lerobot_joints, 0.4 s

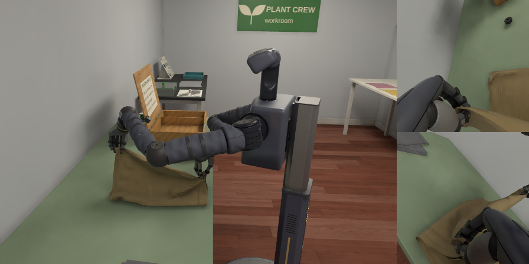R joints 66 7 -94 133 28 -92 75, 289 110 924, 5 5 -100, 71 70 7, 0, tips 17 42 122, 21 56 126, 5 52 125, -13 48 122, -28 49 109. L joints 76 37 -65 79 67 -70 1, 675 197 1005, 4 14 -99, -83 56 5, 0, tips 15 -42 122, 21 -55 125, 4 -54 125, -13 -49 122, -28 -52 110. Torso joints 692. Base. Camera -210 1307 1588, 38 -86 -33, -91 -41 2
{"right_j1.pos": 66.4, "right_j2.pos": 7.2, "right_j3.pos": -93.6, "right_j4.pos": 132.9, "right_j5.pos": 27.9, "right_j6.pos": -91.8, "right_j7.pos": 75.4, "right_grip.pos": 0, "right_thumb_x.pos": 17.0, "right_thumb_y.pos": 41.5, "right_thumb_z.pos": 122.5, "right_index_x.pos": 20.7, "right_index_y.pos": 55.9, "right_index_z.pos": 126.2, "right_middle_x.pos": 4.5, "right_middle_y.pos": 51.9, "right_middle_z.pos": 124.8, "right_ring_x.pos": -12.8, "right_ring_y.pos": 47.5, "right_ring_z.pos": 122.1, "right_little_x.pos": -27.9, "right_little_y.pos": 49.1, "right_little_z.pos": 109.5, "left_j1.pos": 76.0, "left_j2.pos": 37.0, "left_j3.pos": -64.5, "left_j4.pos": 79.0, "left_j5.pos": 66.5, "left_j6.pos": -70.1, "left_j7.pos": 1.2, "left_grip.pos": 0, "left_thumb_x.pos": 15.1, "left_thumb_y.pos": -41.8, "left_thumb_z.pos": 122.3, "left_index_x.pos": 20.8, "left_index_y.pos": -55.4, "left_index_z.pos": 125.4, "left_middle_x.pos": 3.9, "left_middle_y.pos": -54.4, "left_middle_z.pos": 124.9, "left_ring_x.pos": -13.0, "left_ring_y.pos": -49.4, "left_ring_z.pos": 121.6, "left_little_x.pos": -28.0, "left_little_y.pos": -51.6, "left_little_z.pos": 109.6, "t1.pos": 691.8, "forward.pos": 0.0, "left.pos": 0.0, "turn_left.pos": 0.0}

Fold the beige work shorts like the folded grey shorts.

{"right_j1.pos": 66.0, "right_j2.pos": 16.2, "right_j3.pos": -96.1, "right_j4.pos": 135.7, "right_j5.pos": 25.3, "right_j6.pos": -85.5, "right_j7.pos": 73.1, "right_grip.pos": 0, "right_thumb_x.pos": 18.4, "right_thumb_y.pos": 61.5, "right_thumb_z.pos": 113.5, "right_index_x.pos": 19.8, "right_index_y.pos": 39.3, "right_index_z.pos": 119.5, "right_middle_x.pos": 4.3, "right_middle_y.pos": 46.2, "right_middle_z.pos": 121.8, "right_ring_x.pos": -12.8, "right_ring_y.pos": 47.5, "right_ring_z.pos": 122.0, "right_little_x.pos": -27.1, "right_little_y.pos": 49.4, "right_little_z.pos": 109.4, "left_j1.pos": 75.0, "left_j2.pos": 26.6, "left_j3.pos": -67.1, "left_j4.pos": 69.8, "left_j5.pos": 61.6, "left_j6.pos": -67.2, "left_j7.pos": 3.4, "left_grip.pos": 0, "left_thumb_x.pos": 15.7, "left_thumb_y.pos": -47.2, "left_thumb_z.pos": 120.6, "left_index_x.pos": 20.1, "left_index_y.pos": -48.1, "left_index_z.pos": 122.6, "left_middle_x.pos": 4.2, "left_middle_y.pos": -51.9, "left_middle_z.pos": 123.7, "left_ring_x.pos": -13.0, "left_ring_y.pos": -49.3, "left_ring_z.pos": 121.6, "left_little_x.pos": -27.8, "left_little_y.pos": -52.4, "left_little_z.pos": 109.6, "t1.pos": 691.1, "forward.pos": 0.0, "left.pos": 0.0, "turn_left.pos": 0.0}
